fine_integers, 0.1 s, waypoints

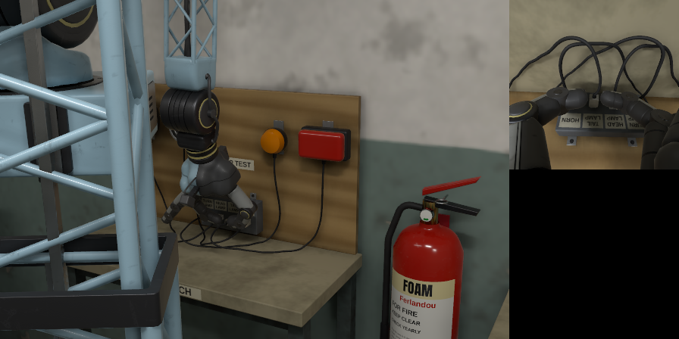R 606 -178 46, 35 -18 -92, 49 87 2, 16, tips 0 -21 158, 30 125 157, 0 18 161, -30 124 157. Camera -628 -245 501, 96 0 -27, 0 -100 -2
60579,-17835,4616,7003,26473,-1249,1599,0,-2085,15823,3034,12500,15661,0,1844,16075,-3034,12417,15724

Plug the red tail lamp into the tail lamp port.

60552,-17810,4581,6962,26398,-1385,1686,0,-2061,15767,3034,12366,15727,0,1874,16069,-3034,12429,15713
